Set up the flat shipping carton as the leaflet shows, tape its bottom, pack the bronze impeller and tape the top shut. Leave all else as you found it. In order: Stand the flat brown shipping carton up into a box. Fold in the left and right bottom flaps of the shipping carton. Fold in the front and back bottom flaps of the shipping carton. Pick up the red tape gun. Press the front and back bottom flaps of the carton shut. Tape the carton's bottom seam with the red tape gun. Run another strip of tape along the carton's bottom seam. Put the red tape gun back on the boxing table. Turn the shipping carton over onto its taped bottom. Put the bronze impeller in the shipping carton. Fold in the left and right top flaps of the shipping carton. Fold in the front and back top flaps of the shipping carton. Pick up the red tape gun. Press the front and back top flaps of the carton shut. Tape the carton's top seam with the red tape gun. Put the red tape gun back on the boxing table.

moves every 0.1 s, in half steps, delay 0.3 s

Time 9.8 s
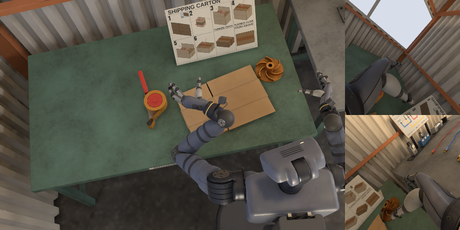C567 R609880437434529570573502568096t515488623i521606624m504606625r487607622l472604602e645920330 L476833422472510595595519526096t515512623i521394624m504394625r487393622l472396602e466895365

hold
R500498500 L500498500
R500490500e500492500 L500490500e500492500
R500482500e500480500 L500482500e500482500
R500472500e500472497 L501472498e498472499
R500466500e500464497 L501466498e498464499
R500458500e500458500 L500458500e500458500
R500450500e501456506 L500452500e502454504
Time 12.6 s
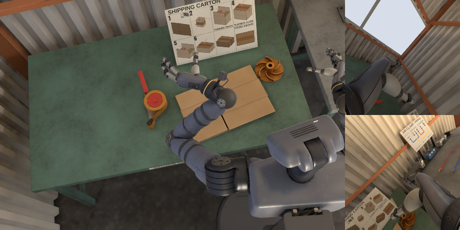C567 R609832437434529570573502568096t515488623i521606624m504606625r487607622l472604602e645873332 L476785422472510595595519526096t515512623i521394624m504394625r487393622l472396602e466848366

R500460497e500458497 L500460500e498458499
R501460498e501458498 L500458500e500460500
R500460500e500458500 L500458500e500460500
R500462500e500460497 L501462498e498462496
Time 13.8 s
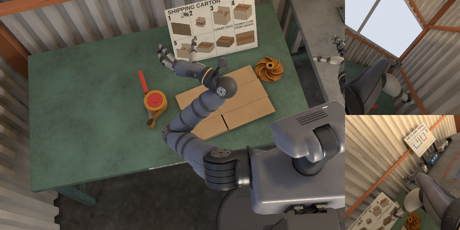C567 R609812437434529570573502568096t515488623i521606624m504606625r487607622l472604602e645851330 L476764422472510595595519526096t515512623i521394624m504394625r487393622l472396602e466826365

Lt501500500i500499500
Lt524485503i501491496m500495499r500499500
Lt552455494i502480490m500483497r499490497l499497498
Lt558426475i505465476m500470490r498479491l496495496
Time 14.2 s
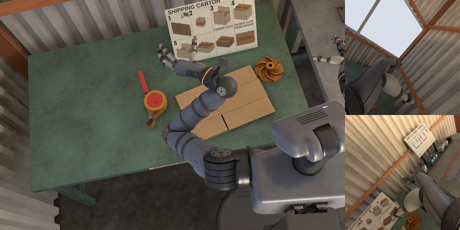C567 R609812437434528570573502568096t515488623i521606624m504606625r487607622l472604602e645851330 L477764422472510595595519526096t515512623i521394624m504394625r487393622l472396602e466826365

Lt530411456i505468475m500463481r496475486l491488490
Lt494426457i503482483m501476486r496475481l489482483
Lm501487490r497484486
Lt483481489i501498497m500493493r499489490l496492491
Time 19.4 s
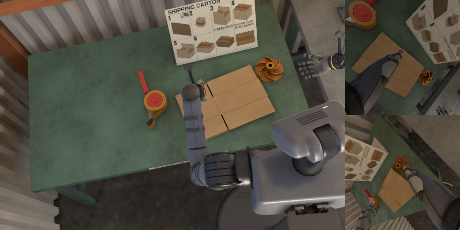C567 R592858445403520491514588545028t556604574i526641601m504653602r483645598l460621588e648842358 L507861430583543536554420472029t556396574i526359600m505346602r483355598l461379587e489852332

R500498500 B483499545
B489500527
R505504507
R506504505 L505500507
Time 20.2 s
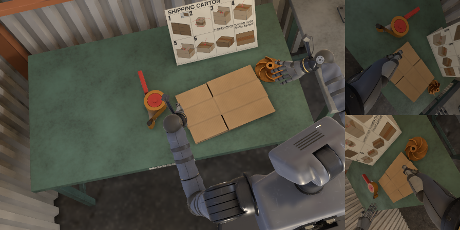C567 R566857436406521473506588547028t556604574i526641601m504653602r483645598l460621588e636842362 L485861406574543551558420483028t555396574i526359600m505346602r483355598l461379588e486852305

hold
hold
R499510502 L499510502
R497520500 L499520502
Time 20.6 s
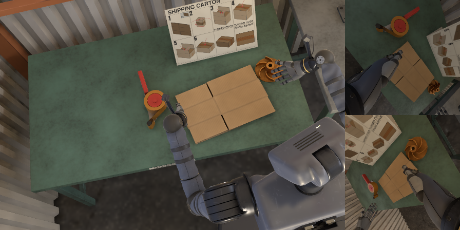C567 R566857436406521473506588547028t556604574i526641601m504653602r483645598l460621588e637842362 L485860406575543551558420482029t555396574i526359600m505346602r483355598l461379588e486852305

R493538499 L497538503e496500489
R490556500500502500500 L496554507500502500500e480496483
R490568502 L492568509e483498486
R490570502500504500500 L492572509e498500493
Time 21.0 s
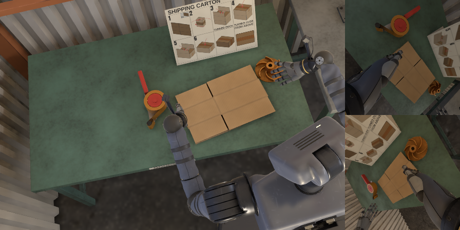C567 R566860436406521473506588547028t556604574i526641601m504653602r483645598l460621588e636842362 L485863406575543551558420483029t555396574i526359600m505346602r483355598l461379587e486852305

R489570501 L494572508500500500500
R490568500 L496568507500502500500l499498497
R492560501 L498560506
R492550501498502499500 L499550504
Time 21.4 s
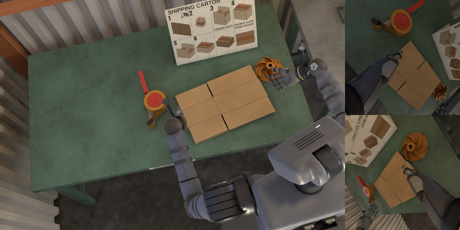C567 R563874437405520474506588547028t556604574i526641601m504653602r483645598l460621588e633844360 L484878409575543550557420482029t555396574i526359600m505346602r483355598l461379587e484851303

R494538501 L500538503
R497530497 L502528501
R498520499 L503518500
R500512500 L503512500
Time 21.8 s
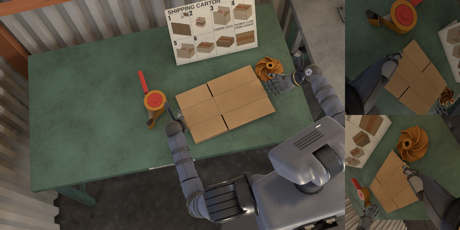C567 R561887437405520475506589546028t556604574i526641601m504653602r483645598l460621588e629845360 L483890410576542549557420481029t555396574i526359600m505346602r483355598l460379588e485852303

R500504500
hold
hold
hold
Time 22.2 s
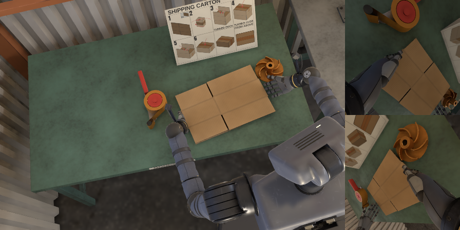C567 R561891437405520475507589546028t556604574i526641601m504653602r483644598l460621588e627845360 L484894410576543550557420481029t555396574i526359600m505346602r483355598l460379588e486852304

R497500500r499501499 L504502501
R494500498 L506502502r499499499
R490498497 L510500503
R488496495r499500500 L512500505501502496500
R488488495 L506498502502504491500r499501501
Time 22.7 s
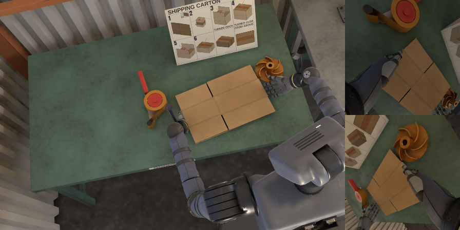C567 R561891437405520475507588546028t556604574i526641601m504653602r483645597l460621588e627845360 L484894410576543550557420481029t555396574i526359600m505346602r483355597l460379587e487852304

R490480497500498503500 L498498496506506487500
R490472497 L494496495507508482500
R487468497m501497504r501499501 L492494494508508481500m500503503r499502503
R482468493500500500500m501496505 L494496495508508481500m499503504r498503503
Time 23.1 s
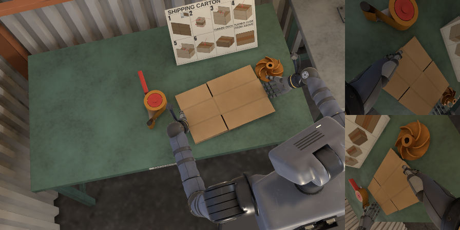C567 R559889436405521475507588546029t556604574i526641601m504656599r482646597l460621588e627846360 L485893410578541548555419480030t555396574i526359600m505345600r483353595l460379587e487852304

R479468493500500500500 L495496496508508481500m499504505
R481474492500500500500r500497504 L498498496507508482500r498501502
R482482493499500502500m501494507r500496505 L501498498504508485500m499505506r499504504
R487492494m500493508 Lm499506507
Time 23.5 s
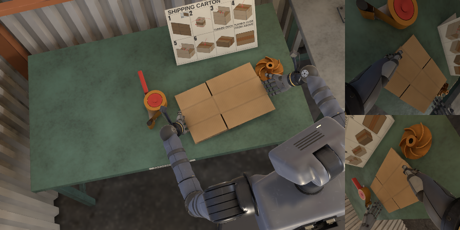C567 R557883435406522476509588547030t556604574i526641600m504657597r482647594l460621588e628846359 L483891409583530546545415474030t555396574i526359600m505344599r482354596l460379587e484851304

Rm500492509 L507500504502502491500
Rm500491510r500495506 L509500502m499507507r499504505
Rr500494506 Lm500506507
R488498495r500494506 Lm499507508
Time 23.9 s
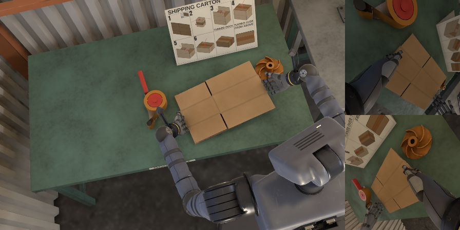C567 R556880435406525477511587547030t556604574i526641600m505657597r483648594l460621588e628846358 L482891408586526544540413471030t555396574i526359600m504344599r482354596l460378587e482850305

R485492493499498504500m500491510r500494507 L509500502505504488500
R479484491500500500500 L506498499506506484500m499508509
R472472490501502496500m500491510 L504498498508510478500m500509510r500505505
R466462488502504494500m500491510r499493507 L503496497509512474500m500510510
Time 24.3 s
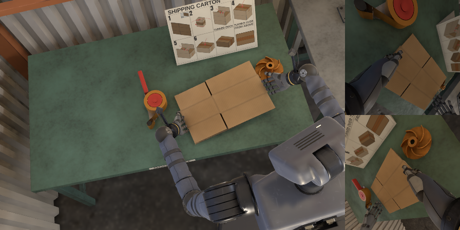C567 R556879435406525477512587548029t556604574i526641600m505656598r483646595l460621588e628846358 L482891408586525544540413471030t555396574i526358600m504344599r482354596l460378587e482850305

R459456484501504496500m500490511 L504498498509510476500
R454454483500502497500 L509498502507508479500i500499499m499511511r500505505
R448450481500502500500m500489512r500492508 L512498502505508481500m499510510r500505505
R443450479500502500500r499492508 L509498502507508479500r500505506l500498497
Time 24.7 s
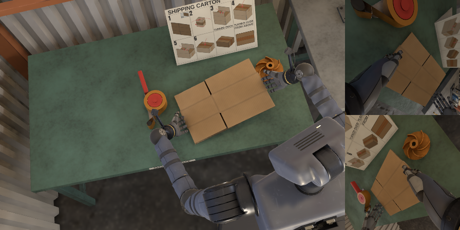C567 R553873435408534482521584550029t556604574i526641600m505655599r483646596l460621588e628846358 L479890406590515541530411466030t555396574i526358599m505344599r482355597l460378587e480849306

R434452477498500499500m500487514r499492509e473494517 L507498501508508478500i500499498m499513514
R426456473497500500500m499486515r499492509e480488528 L507500501508508478500m499514515
R420464471497500503500r499491511l500502497e478488526 L510504500507508479500m498514515
R413472467496498505500m498484517r498489513e474486525 L512504502507508479500i500500499m498511512
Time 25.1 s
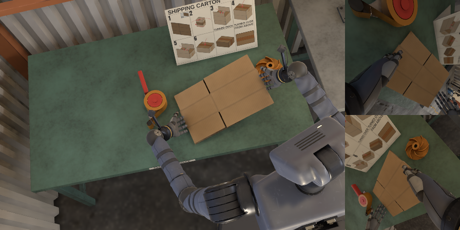C567 R546863433410543488531579552030t556604574i526641600m505657597r483648592l460621587e625846360 L478889406592509538524410464030t555396574i526358599m505345599r482356598l460378587e479849308

R406480464495498506500r497487516e467486525 L513504500509506479500m498512513
R398488460494498508500m497478523e464484525 L514506499513504477500i500499499m498514515r499504505
R393498456492496509500m497476526r496483521e464482525 L517506496516502474500i501496495
R388506454490496512500m496473529r495480524e455488514 L518508494520500472500m497516517r499507507
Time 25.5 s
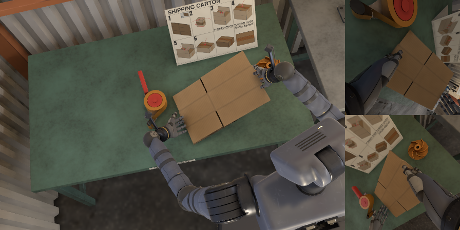C567 R536854430415552495542573554032t556604574i526641600m506661591r484653586l461621588e622841368 L476888405593505537520410461030t555396574i526360602m505343597r483354597l461378587e477848309

R384514452490494515500m495473531r495478528 L521510494520498470500r498509509
R377522448488494518500m494467535r495474532 L524510496521498468500
R374532445485492521500m494464539r495471536 L525510498522500464500i500497496r496510511
R368540443483490527500m493461541r495468539 L527512499522500461500m495522525r495514516
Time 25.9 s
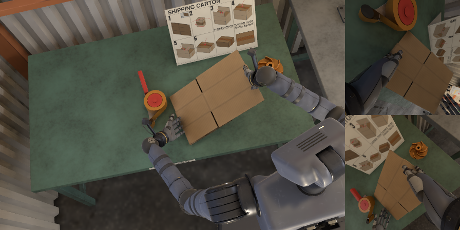C567 R524851427421562502552565555034t556604574i526641600m508665584r485658577l461621588e615835376 L473888402590500543521414454031t555396574i527359601m506340594r485351592l461378587e478849306

R494504508500500500500m492458545r494464544 L495508509496504499500m494525527r495516520
Rm492456553r493461552 Lm493526528r494518521
Rm497484515r496480519 Lm497513511r495507507
R498508499489498520500m502517487r501511490 Lm502493494r499495495
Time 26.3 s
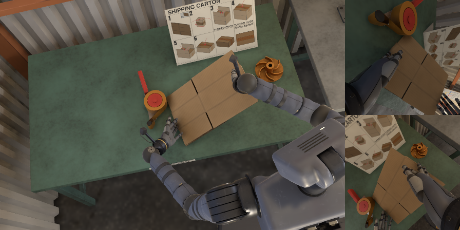C567 R513851423429570507561556556036t556604574i526641600m508670571r486662564l461621588e601832377 L470888399586495551525417449032t555396574i526359601m507339592r489348587l461378587e482851302

R508498499m503520484r502516486 L504492498m503488490
R507498498m503515486r503513488 L504496498m503490491r501494494
R504502501m502507492r501507494 L500498500m501492492
R508508506496498505500r501503497 L497498500500500500500
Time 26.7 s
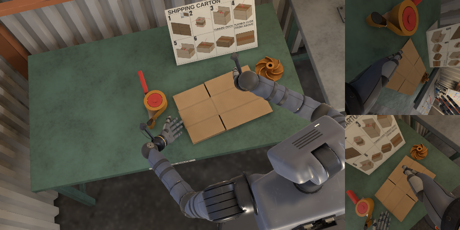C567 R515852426427568506559558556023t556604574i526641600m502643613r480634607l461621588e604833378 L470889401588498547523415452023t555396574i526359601m502357612r481359602l461378587e480850303

R522514511495496509500r500502498 L499490502499500502500
R544522513494494516500e557514490 L504482501497498503500
R563534518491492521500r500501499 L509478505494498508500
R575542525488488527500 L512480510489496514500
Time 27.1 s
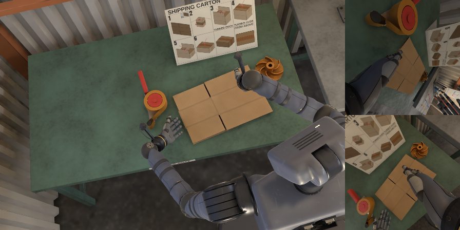C567 R517852426425566504556562555028t556604574i526641600m505653602r482644598l461621587e606834377 L470888401588497547522415452028t555396574i526359601m504347603r482355597l461378587e480850303

R580548529486486530500 L516484516483494520500
R582550529486488530500 L521490522481492526500
R584550530489488530500 L525492526480490528500
R585550529489488530500 L527494527477490528500
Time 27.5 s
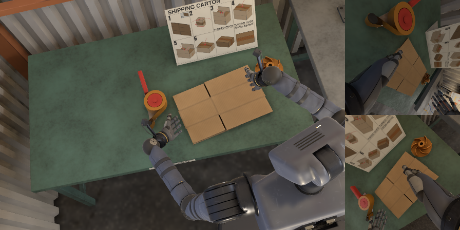C567 R530860430415552494541574554028t556604574i526641600m505653602r482645597l461621587e621837373 L472884403587506549530414458028t555396574i526359601m504347602r482355597l461378587e480850301

R581546528487488528500 L525496526478492526500
R571542524488490527500 L522496523482492524500
R555534522491492521500 L518496520485494521500
R537522512494494513500 L513498513489496514500
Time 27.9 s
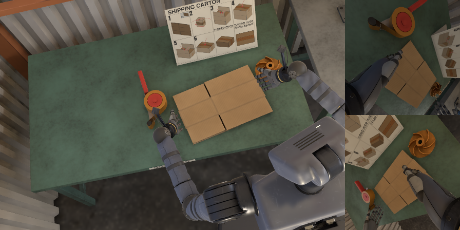C567 R548869435407531482519585549028t556604574i526641600m505653602r482645597l461621587e635839367 L477883408580532551550417474028t555396574i526359600m504347602r482355597l461378586e482850301

R519510505496496507500 L506498508494498508500l499499498
R507506501
hold
hold
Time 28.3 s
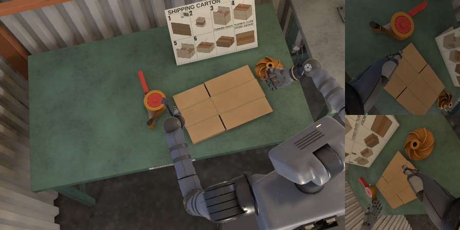C567 R558875439405516475503589545028t556604574i526641600m505653602r482645597l461621587e639839366 L480883412572547551562423484028t555396574i526359600m504347602r482355597l461378586e483850305

R499508502501500498500 L500506503497500497500
R497518503503500497500 L501512508491498498500
R496532505504500495500 L501522514486498499500
R495544506502500494500 L499530517483498499500
